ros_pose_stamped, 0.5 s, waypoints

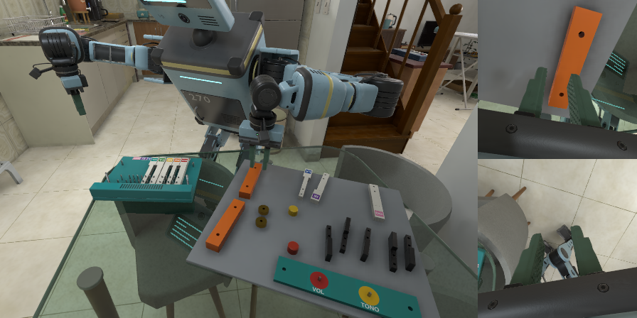R 419 -352 136, -1 0 -100, -47 -88 0, 32. L 384 305 82, -1 -1 -100, 14 -99 0, 26. Base. Camera 940 481 479, -77 -33 -55, -41 91 2
right_pose: {position: {x: 0.4192, y: -0.3515, z: 0.1364}, orientation: {x: 0.970, y: -0.243, z: -0.003, w: 0.001}}
right_gripper: {position: 0.0320}
left_pose: {position: {x: 0.3844, y: 0.3051, z: 0.0822}, orientation: {x: 0.997, y: 0.072, z: -0.005, w: 0.002}}
left_gripper: {position: 0.0256}
base: {forward: 0.0000, left: 0.0000, turn_left: 0.000}

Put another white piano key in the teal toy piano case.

left_pose: {position: {x: 0.3414, y: 0.4262, z: 0.0673}, orientation: {x: 1.000, y: 0.021, z: -0.004, w: 0.000}}
base: {forward: 0.0001, left: 0.0001, turn_left: 0.000}
